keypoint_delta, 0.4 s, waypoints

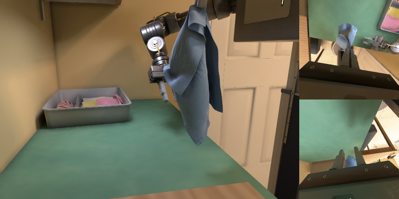R 75 172 731, 21 79 -58, 94 0 35, 31. L 117 -100 536, -8 98 16, -23 -18 96, 3. Base. Camera 301, 0 24 97, 100 0 0

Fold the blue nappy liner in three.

L500500500499499504501501496 B500500500
